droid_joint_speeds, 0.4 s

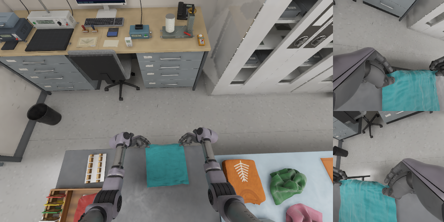R joints 7 0 66 39 -74 23, 382 -108 817, -46 77 -45, 70 0 -72, 13, tips 15 31 125, 22 60 126, 5 57 125, -11 40 66, -27 38 60. L joints 5 2 68 43 -72 24, 378 121 815, -42 -80 -43, -70 -2 72, 12, tips 16 -31 125, 22 -60 126, 5 -57 126, -11 -40 66, -27 -38 60. Torso joints 641. Base. Camera 220 -2 1732, 41 -1 -91, -3 -100 0

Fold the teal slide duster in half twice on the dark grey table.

[-0.02, 0.00, 0.03, 0.00, 0.01, -0.01, 0.87, 0.000, 0.000, 0.000, 0.000, 0.000, 0.000, 0.000, 0.000, 0.000, 0.000, 0.000, 0.000, 0.000, 0.000, 0.000, -0.03, 0.00, 0.05, 0.00, 0.01, -0.01, 0.87, 0.000, 0.000, 0.000, 0.000, 0.000, 0.000, 0.000, 0.000, 0.000, 0.000, 0.000, 0.000, 0.000, 0.000, 0.000, 0.000, 0.000, 0.000, 0.000]
